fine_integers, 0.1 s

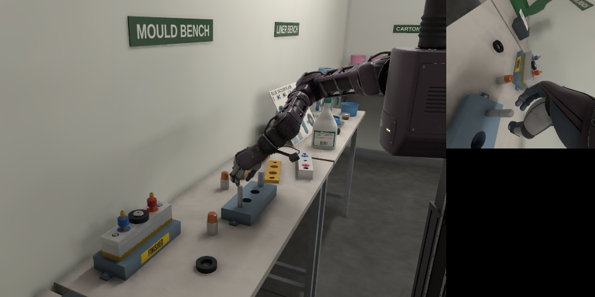R 460 -141 129, 32 -31 -90, 72 69 1, 28, tips 12 19 104, 19 59 105, 5 59 105, -8 34 55, -18 33 50. Base. Camera 365 852 559, 14 -94 -32, -99 -15 0
45998,-14120,12907,10640,24845,-2324,2784,1234,1877,10428,1943,5899,10486,540,5942,10547,-826,3413,5526,-1768,3275,5019,0,0,0

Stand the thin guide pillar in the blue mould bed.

46224,-14147,13095,12621,25361,-1945,2781,1181,1886,10434,1946,5904,10484,542,5937,10551,-829,3418,5524,-1745,3268,5024,-8,-23,-2
